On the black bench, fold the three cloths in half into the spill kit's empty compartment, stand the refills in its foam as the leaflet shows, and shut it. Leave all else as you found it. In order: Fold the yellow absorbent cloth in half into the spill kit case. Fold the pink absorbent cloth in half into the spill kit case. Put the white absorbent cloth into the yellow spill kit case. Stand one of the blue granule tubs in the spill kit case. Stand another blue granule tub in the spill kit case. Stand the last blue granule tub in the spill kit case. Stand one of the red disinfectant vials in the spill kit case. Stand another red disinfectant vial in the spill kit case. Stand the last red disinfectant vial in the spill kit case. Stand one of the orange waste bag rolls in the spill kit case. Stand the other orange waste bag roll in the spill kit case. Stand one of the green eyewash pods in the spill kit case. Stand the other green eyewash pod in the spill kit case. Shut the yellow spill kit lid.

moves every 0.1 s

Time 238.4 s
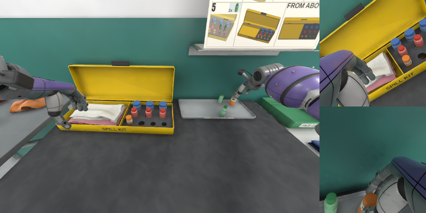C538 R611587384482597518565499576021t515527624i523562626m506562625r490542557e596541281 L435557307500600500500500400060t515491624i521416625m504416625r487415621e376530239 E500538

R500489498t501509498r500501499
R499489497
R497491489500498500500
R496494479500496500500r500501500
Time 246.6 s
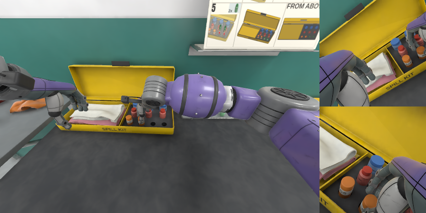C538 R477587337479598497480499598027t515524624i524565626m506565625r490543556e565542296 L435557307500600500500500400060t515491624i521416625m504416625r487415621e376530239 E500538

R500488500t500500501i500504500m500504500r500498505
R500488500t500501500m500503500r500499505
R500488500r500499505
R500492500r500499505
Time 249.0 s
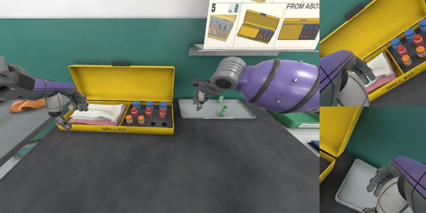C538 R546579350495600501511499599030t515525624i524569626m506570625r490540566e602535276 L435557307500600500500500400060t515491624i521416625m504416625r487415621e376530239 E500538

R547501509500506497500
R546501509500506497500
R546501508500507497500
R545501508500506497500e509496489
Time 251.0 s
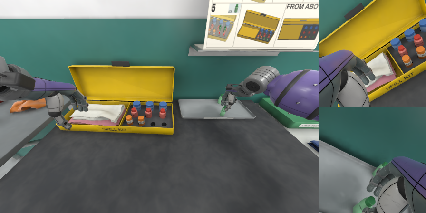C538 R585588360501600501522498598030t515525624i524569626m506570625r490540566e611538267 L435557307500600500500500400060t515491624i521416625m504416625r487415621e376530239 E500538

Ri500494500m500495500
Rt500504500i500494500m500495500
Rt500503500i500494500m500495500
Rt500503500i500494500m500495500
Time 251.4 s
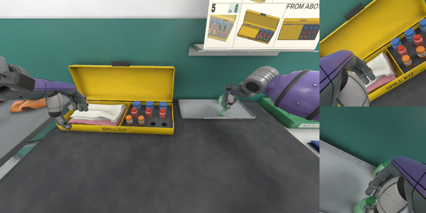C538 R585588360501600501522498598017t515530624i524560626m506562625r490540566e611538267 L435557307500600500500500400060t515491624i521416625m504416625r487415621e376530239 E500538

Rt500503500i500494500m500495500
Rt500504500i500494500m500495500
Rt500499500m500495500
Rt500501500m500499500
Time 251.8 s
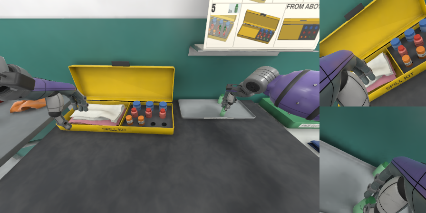C538 R585588360501600501522498598010t515531625i524555626m506557626r490540566e611538267 L435557307500600500500500400060t515491624i521416625m504416625r487415621e376530239 E500538

Rt500507498i499496498m500498498r500500499
Rt501511497r500500497
Rt501509498m500497499
Rt501508498i499496498m500496498r500500497
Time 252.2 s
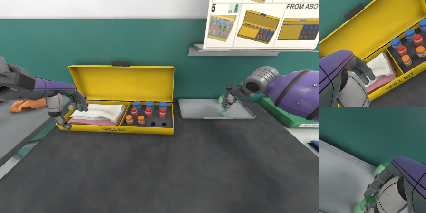C538 R585588360501600501522498598008t515533624i524554626m506557625r490540564e611538267 L435557307500600500500500400060t515491624i521416625m504416625r487415621e376530239 E500538

Rr500500497
Ri499495499m499495498r500500497
hold
Rr500501498
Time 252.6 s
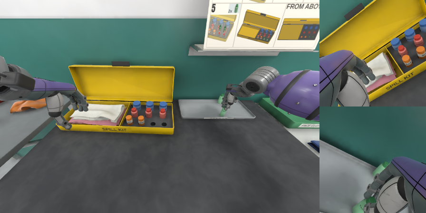C538 R585588360501600501522498598007t515533624i524553626m506556625r490540560e611538267 L435557307500600500500500400060t515491624i521416625m504416625r487415621e376530239 E500538

hold
hold
R500497500r500501498
R500493500
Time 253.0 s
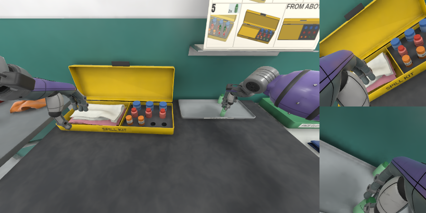C538 R585588360501600501522498598007t515533624i524553626m506556625r490541559e611538267 L435557307500600500500500400060t515491624i521416625m504416625r487415621e376530239 E500538

R500491500
R500492500
R500493500
R498492500m500497499
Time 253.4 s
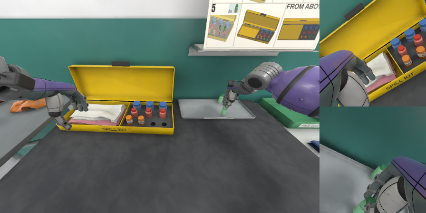C538 R585584360501600501522498598007t515533624i524553626m506556625r490542557e611537267 L435557307500600500500500400060t515491624i521416625m504416625r487415621e376530239 E500538

R492492496
R486492493
R483492491
R482492491
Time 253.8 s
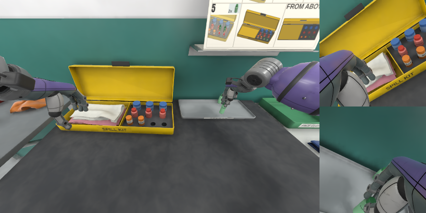C538 R580581357501600502522498598007t515533624i524553626m506556625r490542557e611536267 L435557307500600500500500400060t515491624i521416625m504416625r487415621e376530239 E500538

R482492491
R483493492
R489496495
R496498498
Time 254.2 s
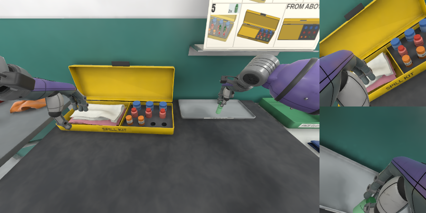C538 R574578354501600502522498598007t515533624i524553626m506556625r490542557e611535267 L435557307500600500500500400060t515491624i521416625m504416625r487415621e376530239 E500538

hold
hold
R480498494500498500500
R460496488500495500500e494495508
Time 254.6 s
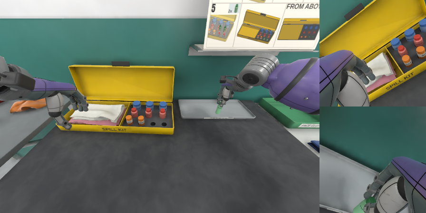C538 R570578353501600501521498598007t515533624i524553626m506556625r490542557e610535268 L435557307500600500500500400060t515491624i521416625m504416625r487415621e376530239 E500538

R451495485500494500500
R452496485500494500500
R453496485501494500500
R452495484501494500500
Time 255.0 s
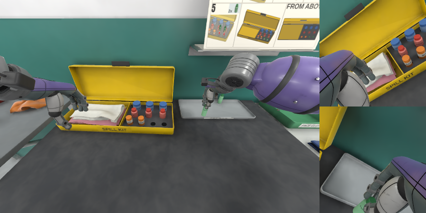C538 R550576346501600503512497599007t515533624i524553626m506556625r490542557e605533273 L435557307500600500500500400060t515491624i521416625m504416625r487415621e376530239 E500538

R452495485500494500500
R453496486500494501500
R456498489500494501500
R460499493500494500500e478496518
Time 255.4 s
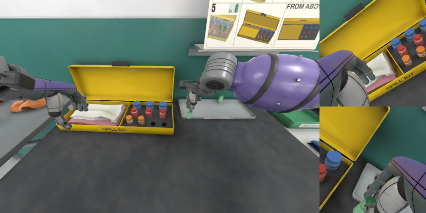C538 R532574341500600503505497600007t515533624i524553626m506556625r490542557e597533281 L435557307500600500500500400060t515491624i521416625m504416625r487415621e376530239 E500538

R461500495500494500500e476496518
R461500496500494500500e475496517
R462500496500494500500
R463500496500494501500
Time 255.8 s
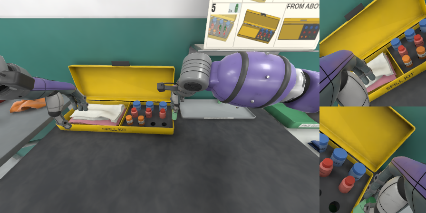C538 R513574338500600503494497600007t515533624i524553626m506556625r490542557e586531288 L435557307500600500500500400060t515491624i521416625m504416625r487415621e376530239 E500538

R463503497
R462504499
R463506501
R466507501
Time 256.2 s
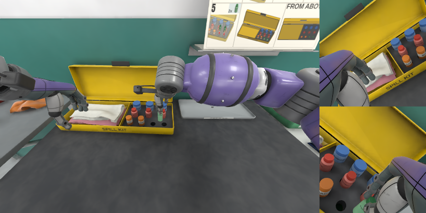C538 R497576337499600503491497600007t515533624i524553626m506556625r490542557e573532294 L435557307500600500500500400060t515491624i521416625m504416625r487415621e376530239 E500538

R478508500
R490510500
R496511500500499500500
R498510501
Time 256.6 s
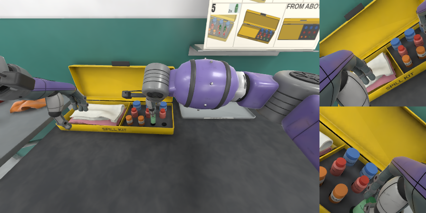C538 R490580337500600503491497600007t515533624i524553626m506556625r490542557e567534296 L435557307500600500500500400060t515491624i521416625m504416625r487415621e376530239 E500538

R498506501
R499503500
hold
hold
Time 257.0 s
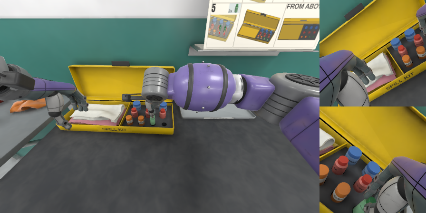C538 R490582338500600503491497600007t515533624i524553626m506556625r490542557e567534296 L435557307500600500500500400060t515491624i521416625m504416625r487415621e376530239 E500538

R501500500501500500500
R501502500
R501503500t502508498i498495498
R500503500
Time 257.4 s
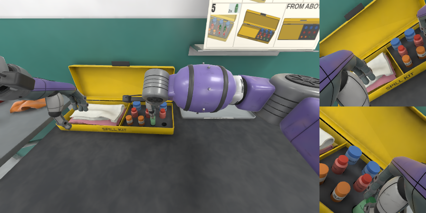C538 R490582338500600504491496599007t515533624i524553626m506556625r490542557e567535296 L435557307500600500500500400060t515491624i521416625m504416625r487415621e376530239 E500538

R500503500
R500504500
R500505500
R500506500
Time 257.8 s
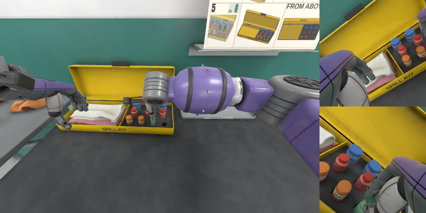C538 R490584338500600504490496599007t515533624i523553626m506556625r490542557e567536296 L435557307500600500500500400060t515491624i521416625m504416625r487415621e376530239 E500538

R500507500
R500507500
R500507500
R500507500
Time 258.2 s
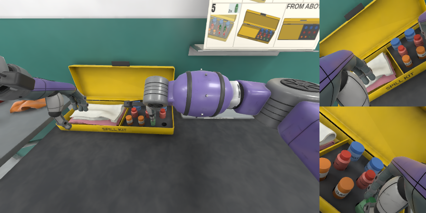C538 R490587338500600504491496599007t515533624i523553626m506556625r490542557e567537296 L435557307500600500500500400060t515491624i521416625m504416625r487415621e376530239 E500538

hold
hold
hold
R500500499t500504499i500498499m500499499
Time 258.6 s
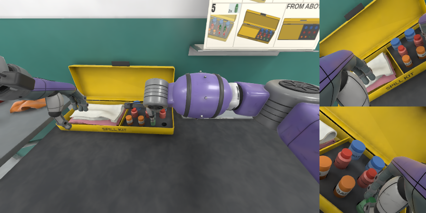C538 R490588338500600504491496599007t515533624i523553626m506556625r490542557e567538296 L435557307500600500500500400060t515491624i521416625m504416625r487415621e376530239 E500538

Rt499500500i500499500m500499500
R500500499t500499500i500501500m500501500
R500499499t500498500i499502500m500502500
R500493499t500498500i500503500m500503500
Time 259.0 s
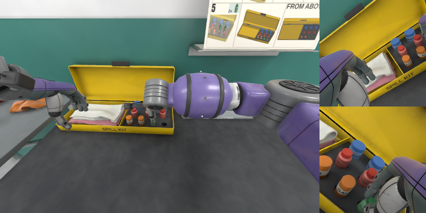C538 R490588337500600504491496599010t515531624i523555626m506557625r490542557e567538296 L435557307500600500500500400060t515491624i521416625m504416625r487415621e376530239 E500538

R500487499t500497500i500503500m500503500
R500484500t500495500i500510500m500507500r500499503
R500485500t500497500r500499505
R500490500t501500500r500499506
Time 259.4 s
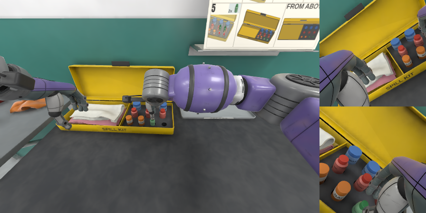C538 R490582337500600504491496599023t515527624i523564626m506564625r490541561e567535296 L435557307500600500500500400060t515491624i521416625m504416625r487415621e376530239 E500538

Rt500502500r500499505
hold
Rr500500502
R503500501500501501500t500498500i501502499m500503500
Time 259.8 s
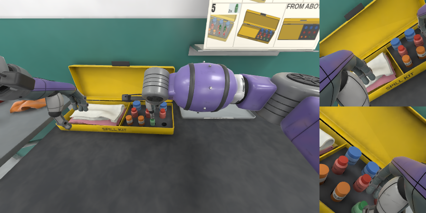C538 R490581337499600504491496599022t515528624i523566626m506565625r490540565e567534296 L435557307500600500500500400060t515491624i521416625m504416625r487415621e376530239 E500538

R516498504500505502500t500496500i501503499m500504500r500500501
R531497507499509504500
R539496508499511504500i500502500
R539497508499510504500
